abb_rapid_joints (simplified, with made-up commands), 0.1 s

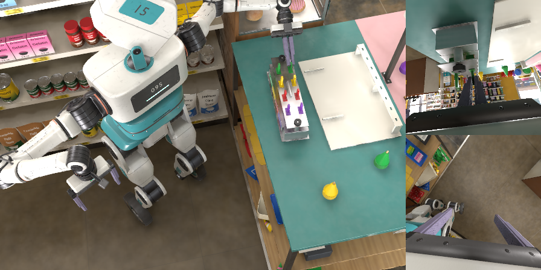R joints 125 91 -94 135 -68 112 -132, 260 -360 288, 0 0 -100, 0 -100 0, 128. L joints 125 132 -117 74 130 -85 -94, 251 596 141, 71 -51 -47, 59 81 1, 7. Torso joints 375. Base. Camera 1011 -457 1728, -41 30 -86, 66 75 -6
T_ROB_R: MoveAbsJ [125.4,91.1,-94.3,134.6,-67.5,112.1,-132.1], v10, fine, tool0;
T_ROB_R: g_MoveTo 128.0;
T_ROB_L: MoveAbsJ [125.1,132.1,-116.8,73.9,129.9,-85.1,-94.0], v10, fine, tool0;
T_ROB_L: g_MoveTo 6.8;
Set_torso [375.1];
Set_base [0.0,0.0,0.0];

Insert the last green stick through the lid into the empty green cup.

T_ROB_L: g_MoveTo 21.8;
Set_base [0.1,-0.1,0.0];
